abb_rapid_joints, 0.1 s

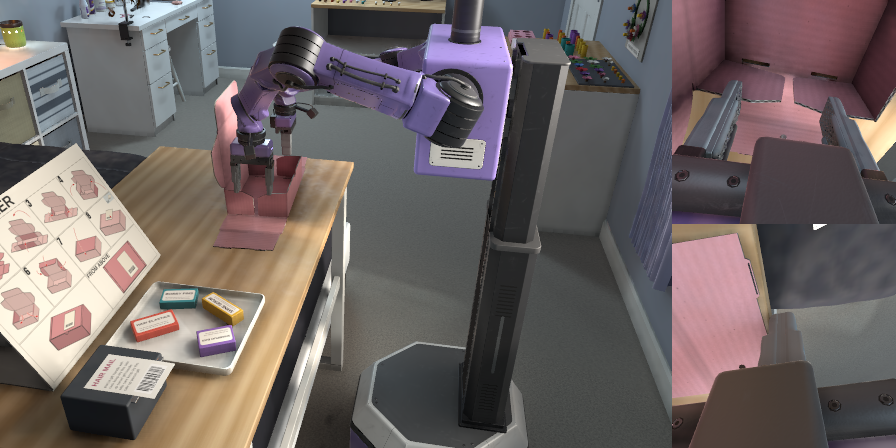R joints 52 55 118 82 -79 -100 50, 539 -362 14, 0 0 -100, 7 -100 0, 0. L joints 112 8 46 84 -42 -65 -10, 521 38 83, 2 1 -100, -100 -7 -2, 71. Torso joints 762. Base. Camera 90 1317 750, 15 -85 -50, -98 -18 1
T_ROB_R: MoveAbsJ [51.7,54.7,118.4,82.3,-79.4,-100.3,50.2], vmax, fine, tool0;
T_ROB_R: g_MoveTo 0.0;
T_ROB_L: MoveAbsJ [112.1,7.7,46.0,84.5,-42.2,-64.5,-9.8], vmax, fine, tool0;
T_ROB_L: g_MoveTo 70.6;
Set_torso [762.5];
Set_base [0.0,0.0,0.0];

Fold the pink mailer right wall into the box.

T_ROB_R: MoveAbsJ [51.9,54.0,118.0,82.2,-78.9,-100.0,50.6], vmax, fine, tool0;
T_ROB_R: g_MoveTo 0.4;
T_ROB_L: MoveAbsJ [110.9,7.4,45.6,84.0,-42.6,-63.9,-10.2], vmax, fine, tool0;
T_ROB_L: g_MoveTo 72.3;
